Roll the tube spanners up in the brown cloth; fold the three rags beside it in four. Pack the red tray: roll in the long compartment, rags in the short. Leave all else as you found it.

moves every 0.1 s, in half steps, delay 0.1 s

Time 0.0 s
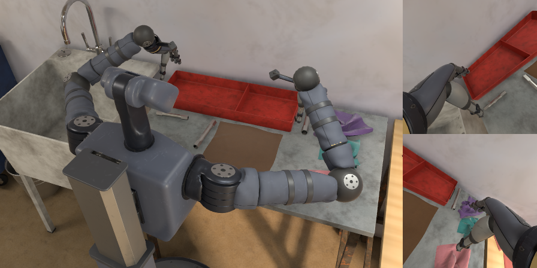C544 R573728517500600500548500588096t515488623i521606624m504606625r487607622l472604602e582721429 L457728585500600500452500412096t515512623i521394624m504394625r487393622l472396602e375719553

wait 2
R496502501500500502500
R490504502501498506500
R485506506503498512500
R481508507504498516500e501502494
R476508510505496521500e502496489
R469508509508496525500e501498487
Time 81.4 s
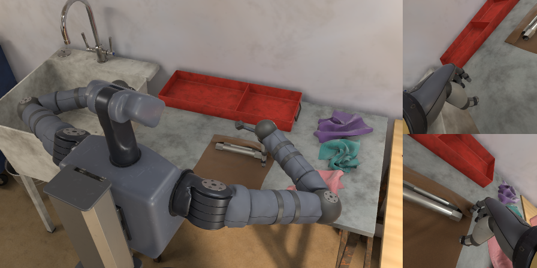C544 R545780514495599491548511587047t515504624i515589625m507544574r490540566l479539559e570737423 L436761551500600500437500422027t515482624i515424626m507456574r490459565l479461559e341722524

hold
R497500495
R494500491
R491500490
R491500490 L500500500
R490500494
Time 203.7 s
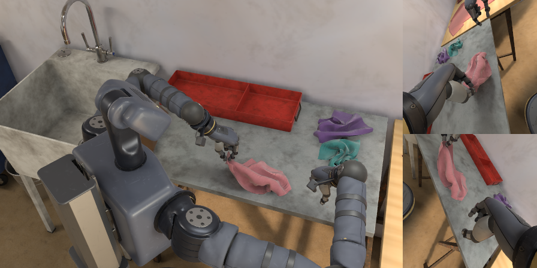C544 R576760452500600497472503596021t515522624i515573625m507543574r490540566l479539560e561720357 L506759494499600500400499495000t515460623i516445624m506455563r490457556l478458551e429720555

L480524519
L482522519500502500500
L484520518
L485516516
L490510509
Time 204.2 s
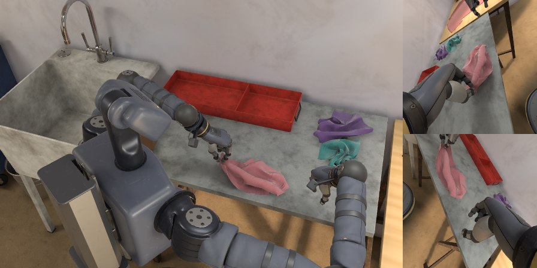C544 R576760452500600497472503596021t515522624i515573625m507543574r490540566l479539560e561720357 L501766499499600500400499497000t515460623i516445624m506455563r490457556l478458551e419722556

hold
hold
hold
hold
R487500505500492500500
R476502510500484500500t500501500i500501500
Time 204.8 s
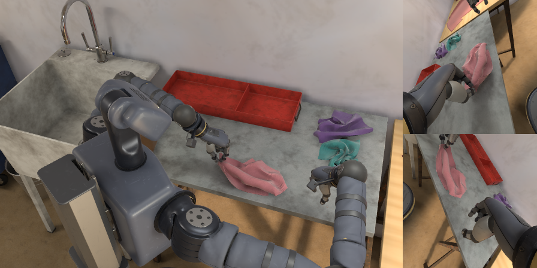C544 R575760452501600497471503596021t515522624i515573625m507543574r490540566l479539560e561720357 L500766500499600500400499497000t515460623i516445624m506455563r490457556l478458551e418722556

R468504512500480500500t501500500i500499500
R464504513500478500500i500501500
R463504515500478500500t501505500i501496500m500500499r500500499l500500499
R463506515500478500500t500501500i500498500m499500500r500501500l501500500
R461510516500476500500t500504500i500496500r500500499
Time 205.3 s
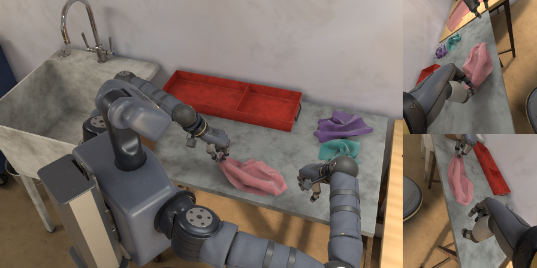C544 R567761456501600497455503589020t515523624i515572625m507543574r490540566l478539559e562721361 L500766500499600500400499497000t515460623i516445624m506455563r490457556l478458551e418722556

R459512516502474500500t499499500i499500500r500500501
R457512517502474500500
R457512517500476500500t500499500
R457514519500476502500t500499500i500499500
R457516519500476502500i500501500
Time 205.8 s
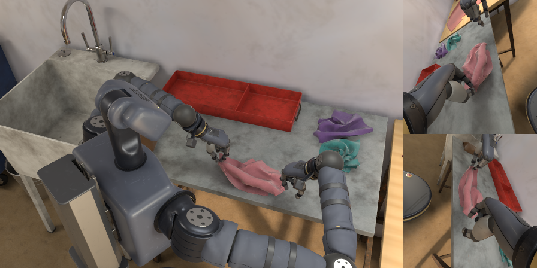C544 R555765461502600498433503574018t515524624i515571625m506543574r490540566l479539560e564725369 L500766500499600500400499497000t515460623i516445624m506455563r490457556l478458551e418722556

R459516518500478500500t500504499i500496499m500500499r500500499l500500499
R459516518500478500500t500501500i500499500m501500500r500500499l499500500e504506534
R461518518500480500500t500504500i500497500e504506532
R465518517500482500500t501508499i501493499m500500498r500500498l500501498e502510533
R465520517500482500500t501512497i501488497m500500497r500500497l501501497e501512531
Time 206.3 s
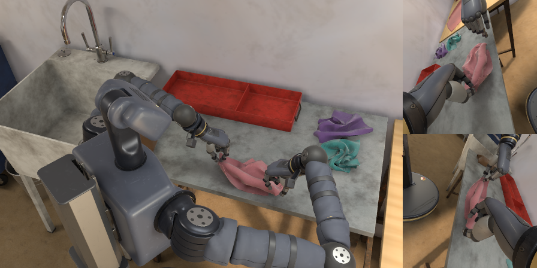C544 R543769466502600499419503559014t515527624i515568625m507543574r490540565l478539559e565728378 L500766500499600500400499497000t515460623i516445624m506455563r490457556l478458551e418722556

R467522516500482500500t500498500i500501500m500500501r500500501l501500501
R470522513500486500500t499492501l500500502
R472520513500488500500t499491502
R474520512500488500500i499503501 L500500500
R480518511500490500500
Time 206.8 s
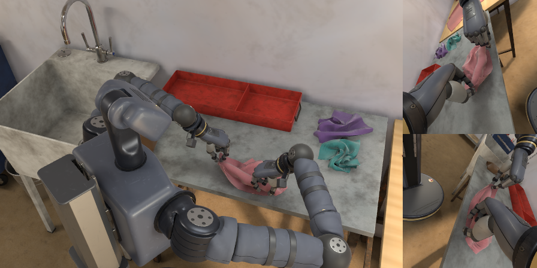C544 R535775470502600499411503546015t515526624i516567625m507543574r490540566l478539559e565731386 L500766500499600500400499497000t515460623i516445624m506455563r490457556l478458551e418722556

R489510507500494500500
hold
hold
hold
hold
R499504502500498500500
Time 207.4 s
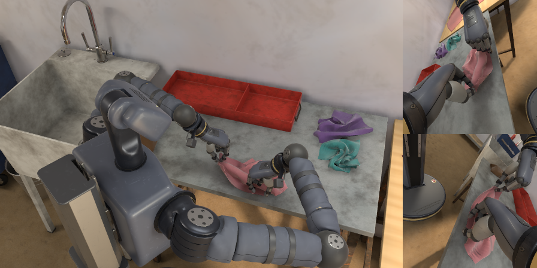C544 R533777471503600499410503543016t515525624i515569625m507543574r490540566l478539560e565732387 L500766500499600500400499497000t515460623i516445624m506455563r490457556l478458551e418723556

R499508502500496500500
R499512504500496502500
R501512506502496501500
R502510508502496500500
R502510510500496500500
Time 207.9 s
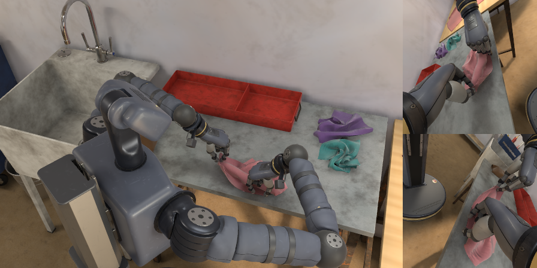C544 R533780473502600500408502540016t515525624i515569625m507543574r490540566l478539560e564734389 L500766500499600500400499497000t515460623i516445624m506455563r490457556l478458551e418723556

R501508512
R501506512500498500500
R505504511500496498500
R505504511
R503502512
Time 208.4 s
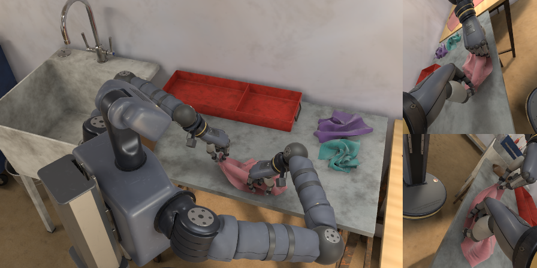C544 R534782476502600499407503537016t515525624i515569625m507543574r490540566l478539560e564735393 L500766500499600500400499497000t515460623i516445624m506455563r490457556l478458551e418722556

R502502510
hold
hold
hold
R501500504500496500500
R504502507500492500500
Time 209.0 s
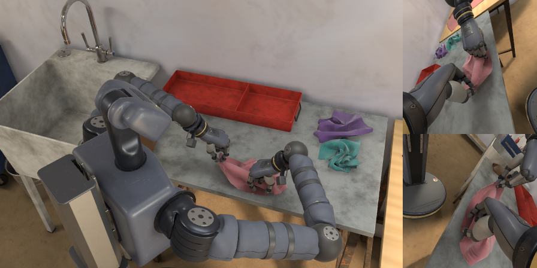C544 R534782478502600499407503537016t515525624i515569625m507543574r490540566l478539560e564735395 L500766500499600500400499497000t515460623i516445624m506455563r490457556l478458551e418723556

hold
R500502502500498500500
hold
hold
hold
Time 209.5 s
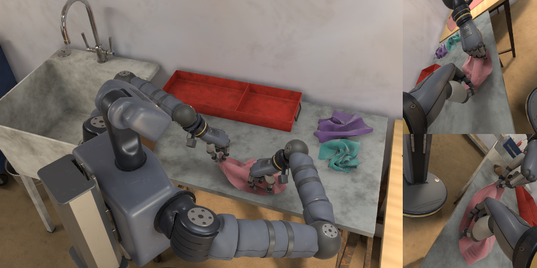C544 R535783479502600499406502533016t515525624i515569625m507543574r490540566l478539560e563735396 L500766500499600500400499497000t515460623i516445624m506455563r490457556l478458551e418723556

R500502500
R500504498
R500506498
R502506500t500501500
R502506500t501506499i501495499m500500499r500500499
Rt501510498i501491498m500500497r500500497l501500498
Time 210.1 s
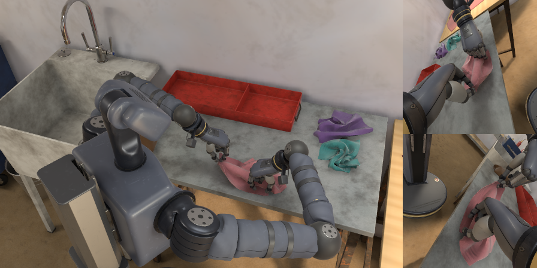C544 R535783479502600500406502533015t515526624i515568625m507543574r490540566l478539560e563735396 L500766500499600500400499497000t515460623i516445624m506455563r490457556l478458551e418722556

Rt501513497i502487497
Rt501512497i502488497m500500497r500500497l501500497
R500504498t501512497i502489497m500500497r500500497
R500504500t501507498i501494498m500500497l501500498
Rt500502500i500497500m500500497r500500497l500500498
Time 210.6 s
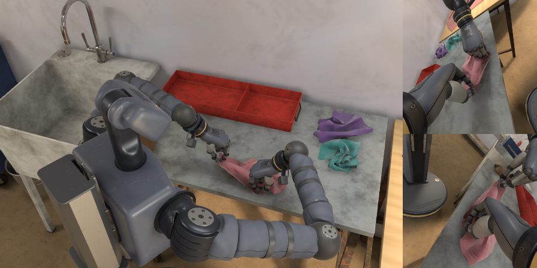C544 R535784479502600499406502533000t516540621i517556623m507543569r490540561l479539556e563736396 L500766500499600500400499497000t515460623i516444624m506455563r490457556l478458551e418723556

Rt499499501i499500501m500500497l500500498
Rt499497501i499501501m500500497r500501497l500500498
R502506500t500498501i500502501
Rt500497501i500503501m500500501r500500501l501500500
Rt500495502i499506502m499500509r500500508l500499506
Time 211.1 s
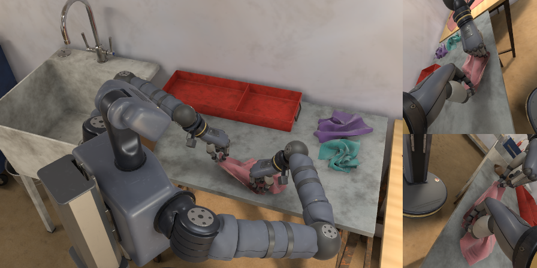C544 R535783479502600500406502533000t516538622i517556623m507543566r490541559l479540554e563736396 L500766500499600500400499497000t515460623i516444624m506455563r490457556l478458551e418723556

R500504500t499493502i498507502m499500506r500499505l500499504
Rt500496502i499504502m499501506r500500505l500500505
Rt500503500i500499500m500501501l500501501
Rt501511497i501492497m500500498r500501498l500501498
Rt501514495i502488496r500500497l501500497
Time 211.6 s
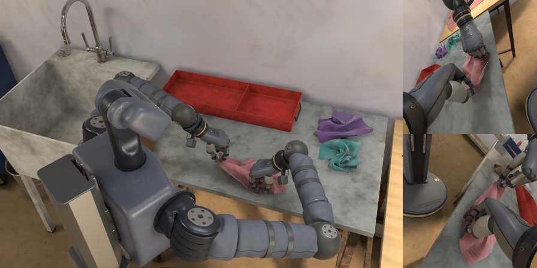C544 R535783479502600499406502533000t515538623i516557624m506544573r490540565l479539558e563735396 L500766500499600500400499497000t515460623i516444624m506455563r490457556l478458551e418723556

Rt501512495i502489496m500500497l501500497
Rt501513495i502487495m500500497r500500497l501501498
Ri502487495m500500497l500500498
R501506498t501514495m500500497r500500497l500500498
Rm500500497r500500497l500500498
Rt502515494i503486494m500500497l500501498
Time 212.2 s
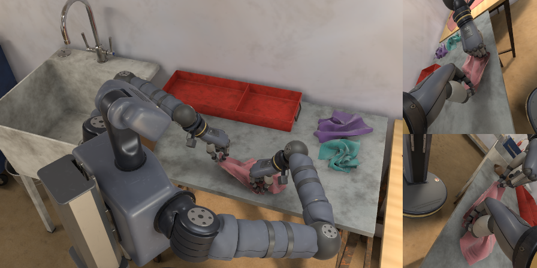C544 R535783479502600500406502533000t515541623i516555624m506544568r491540560l479540554e563736396 L500766500499600500400499497000t515460623i516444624m506455563r490457556l478458551e418723556

Rm500500497r499501498l500501498
Rm500500497
R501504498m500501498r499501499l500501499
Rm500501498r500501499l500501499
R500506498
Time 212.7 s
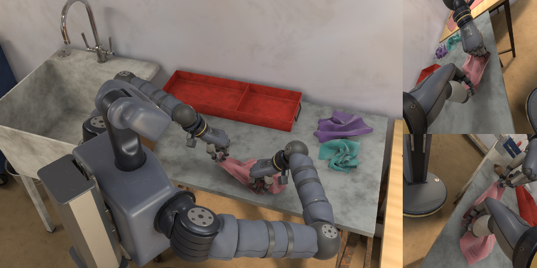C544 R535783479502600500406502533000t516541623i518555624m506545562r490542557l478542551e563736396 L500766500499600500400499497000t515460623i516444624m506455563r490457556l478458551e418723556

Rr500501499
Rr500501499
hold
Rr500501499
R501504498 L500498500
R500494500500502500500 L499494502
R500482500 L497490505500498500500
R500470502500504500500 L495486505500496500500
R500466502 L495484505500496500500
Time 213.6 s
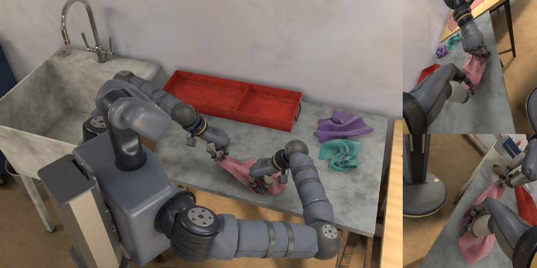C544 R535781479502600500406502535000t516541623i518555624m506545562r490543556l478542551e564734396 L499765500499600500400499496000t515460623i516444624m506455563r490457556l478458551e418721557

R501464504498504500500 L496484507500496500500
R499464506500504500500 L496482507500494500500
R499462506500504500500 L496480507500494500500
R499460504500504500500 L496478507500496500500
R499456506500504500500 L496476509500496500500
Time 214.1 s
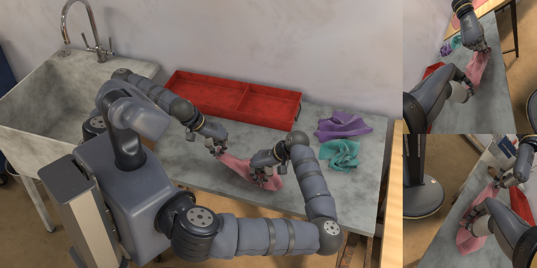C544 R535771480502600499408502538000t516541623i518555624m506545562r490543556l478542551e565730397 L498760502499600500400499491000t515460623i516444624m506455563r490457556l478458551e416719557

R500456508e504474509 L496474509500496500500
R500456510500502500500 L497472511500496500500
R499456513500504500500 L497470511500494500500
R499456513500504500500 L497468511
R499454513500504500500 L497466511500496500500
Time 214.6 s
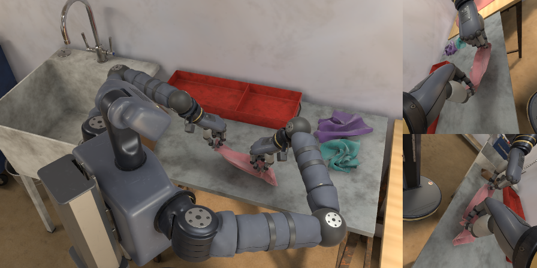C544 R535760482502600499409502541000t516541623i518555624m506545562r490543556l478542551e565725400 L497753505499600500401499487000t515460623i516444624m506455563r490457556l478458551e415715557

R501454514 L497466511500496500500
R501454514500502500500 L498466511500496500500
R499454515500502500500 L499464513500496500500e498476500
R501454512500504500500e498488511 L498464511500494500500e496474501
R501454512e499472515 L498464509
